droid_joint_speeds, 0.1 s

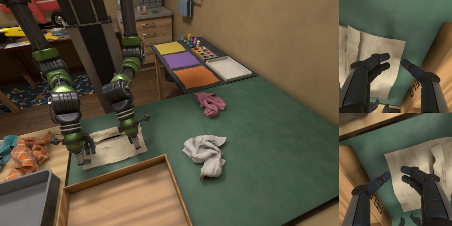R joints -17 11 90 -19 -65 -151, 582 -99 60, 0 0 -100, -99 16 0, 22, tips 0 -19 144, 12 19 146, -12 20 146. L joints -18 12 89 -19 -65 -150, 585 88 61, 0 0 -100, 99 16 0, 23, tips 0 20 144, 12 -20 146, -12 -19 146. Torso joints 658. Base. Camera 993 123 600, -69 21 -70, 32 95 -4

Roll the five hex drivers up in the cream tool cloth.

[0.03, 0.04, -0.30, 0.03, 0.27, -0.03, 0.97, 0.000, 0.100, -0.037, 0.000, -0.094, -0.023, 0.000, -0.090, -0.023, 0.03, 0.02, -0.27, 0.03, 0.28, -0.03, 0.96, 0.000, -0.105, -0.036, 0.000, 0.080, -0.023, 0.000, 0.083, -0.023, 0.000, 0.000, 0.000, 0.00]
